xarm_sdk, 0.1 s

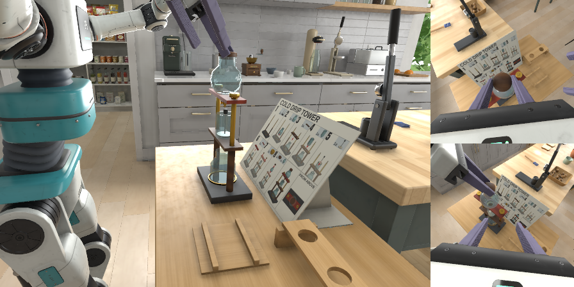R 422 -194 452, 52 32 -79, 52 -86 0, 80. L 515 -56 427, 45 -30 -84, -54 -84 1, 52. Base. Camera 245 -810 448, 29 89 -35, 95 -30 3
right.set_servo_cartesian([421.8, -194.1, 452.3, -179.7, -37.9, 30.9])
right.set_gripper_position(532)
left.set_servo_cartesian([515.1, -55.8, 427.4, 179.3, -32.9, -32.3])
left.set_gripper_position(347)
base.move(0.0, 0.0, 0.0)

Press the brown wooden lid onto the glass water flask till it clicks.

right.set_servo_cartesian([421.4, -194.0, 452.8, -179.7, -38.0, 30.9])
left.set_servo_cartesian([514.1, -56.3, 431.7, 179.2, -33.0, -32.3])
left.set_gripper_position(282)
base.move(-0.1, 0.0, 0.0)
